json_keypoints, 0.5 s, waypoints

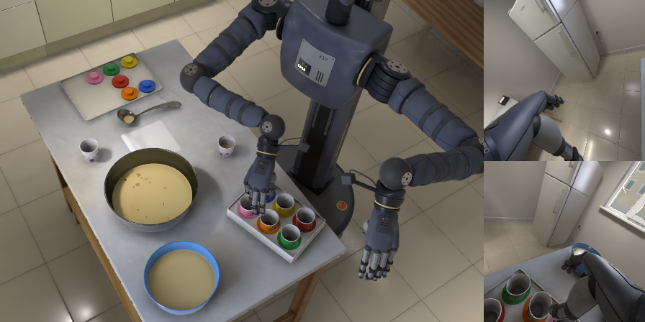R 502 151 169, 7 25 -96, 96 25 13, 68, tips 15 5 124, 24 88 125, 6 88 125, -10 40 66, -21 39 59. L 539 471 337, 0 0 -100, -85 -52 0, 96, tips 15 12 123, 21 -106 124, 4 -106 125, -13 -107 122, -28 -104 102. Base. Camera 1257 581 1522, -49 -34 -80, -66 75 8
{"right": {"points": [493.5, 120.2, 284.3, 459.2, 139.5, 162.7, 543.8, 162.0, 174.5], "thumb": [14.9, 5.0, 124.3], "index": [23.9, 88.2, 125.2], "middle": [6.5, 88.4, 125.2], "ring": [-10.0, 40.0, 65.9], "little": [-21.5, 39.4, 59.4]}, "left": {"points": [538.9, 471.5, 457.1, 489.9, 441.1, 336.9, 589.0, 501.5, 337.3], "thumb": [15.0, 12.0, 123.1], "index": [21.1, -105.7, 124.2], "middle": [4.0, -106.2, 125.3], "ring": [-12.6, -106.9, 121.5], "little": [-28.2, -104.4, 102.2]}, "base": [0.0, 0.0, 0.000]}

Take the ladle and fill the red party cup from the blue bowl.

{"right": {"points": [496.6, 43.0, 277.3, 473.6, 91.9, 161.4, 560.7, 86.2, 175.4], "thumb": [14.9, 5.0, 124.4], "index": [23.8, 88.4, 125.1], "middle": [6.5, 88.5, 125.2], "ring": [-10.1, 40.1, 65.5], "little": [-21.2, 39.5, 59.4]}, "left": {"points": [539.0, 471.3, 457.2, 490.0, 441.1, 337.0, 589.0, 501.5, 337.4]}, "base": [0.1, 0.0, 0.000]}
